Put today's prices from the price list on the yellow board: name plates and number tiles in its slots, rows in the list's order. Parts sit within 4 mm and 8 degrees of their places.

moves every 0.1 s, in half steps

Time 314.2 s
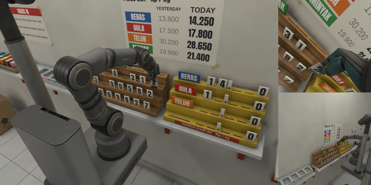C535 R505632461503600506556493582000t512530605i514544606m505536560e445569375

R607508423
R607508423
R605510423
R606510421
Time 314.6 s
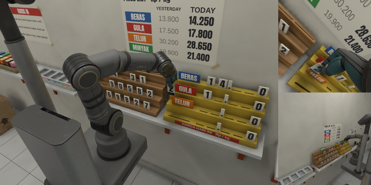C535 R527634445503600506557493582000t512530605i514544606m505536560e451568375

R605510423
R607510425
R607514429
R604518443
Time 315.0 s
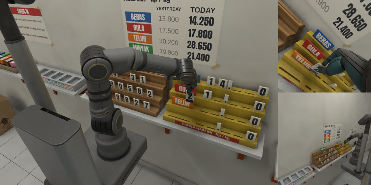C535 R547636431502600506557494582000t512530605i514544606m505536560e460567383

R599520464e566512655
R580526495e563526635
R557540516e556530588
R531540518e535520546
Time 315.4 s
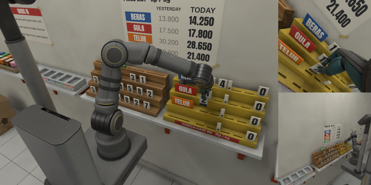C535 R560642430503600506557494582000t512530605i514544606m505536560e472570408

R511534511e518510523
R502522504e507504509
R500516502500502498500e502502504
hold
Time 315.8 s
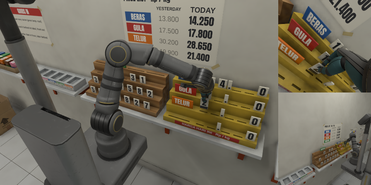C535 R561646431504600506557493582000t512530605i514544606m505536560e475572411

hold
hold
R504508502496504504500
R506516506492508505500
R506520506492508505500
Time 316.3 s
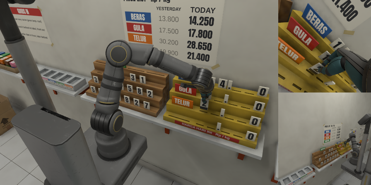C535 R561648431502600503559496580000t512530605i514544606m505536560e475573413

R504520504
R502518500
R500520500
R500520500
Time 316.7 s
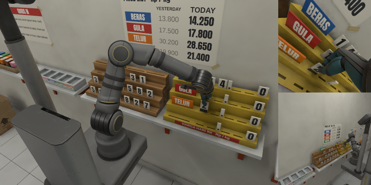C535 R562651432501600501561498579000t512530605i514544606m505536560e476574415

R500522500
R502520500
R500518500
hold
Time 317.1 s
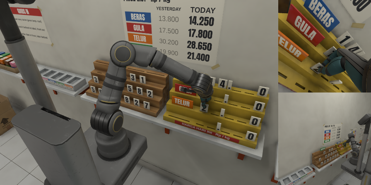C535 R562655432501600501561498579000t512530605i514544606m505536560e478575415

R500504500
hold
hold
Rt501502499
R500500500t499500500
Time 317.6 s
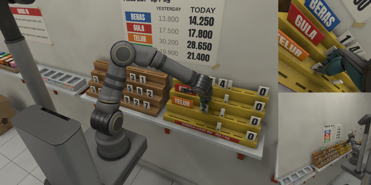C535 R562655432501600502561498579000t512530605i514543605m505536560e478575416

Rt500499500i500501500
Rt500499500i500503501
Rt500498500i499504501
Rt500498500i499505501
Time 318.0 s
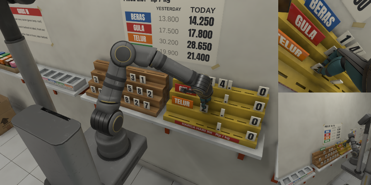C535 R562655432501600501561498579001t512527605i514544606m505536560e478575415

R500498498t501495500i499510500m500500501
R498494496t501498500i499508500
R498484496t501500499m500500502
R498472498t500502499
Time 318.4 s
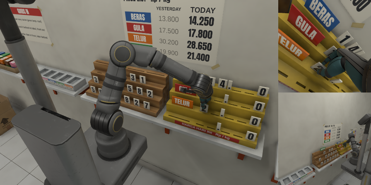C535 R561655431501600501561498579007t513524605i513551606m505536561e477574415

R496460494
R489454487
R469452484
R445454490
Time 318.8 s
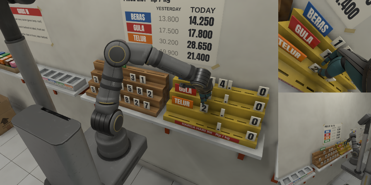C535 R559646429501600501561498579006t513526604i513553606m505536562e472571410

R421464513500500502500
R411474538e442482342
R410472562502498502500
R415462576502498498500
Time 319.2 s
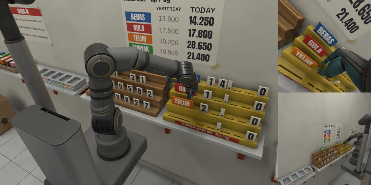C535 R543641434501600502561498579006t513526604i513553606m505536562e462567384

R412464582
R410470582
R409476578500498500500
R407480574
